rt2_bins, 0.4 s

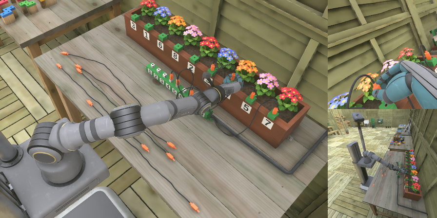R 746 -155 200, 80 54 -26, 58 -81 8, 8, tips 13 27 104, 17 48 106, 3 47 106. Base. Camera 12 -572 1035, 40 45 -79, 75 -66 0

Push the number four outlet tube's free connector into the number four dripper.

0 128 128 117 127 129 128 255 128 128 128 128 127 128 128 128 128 128 128 128
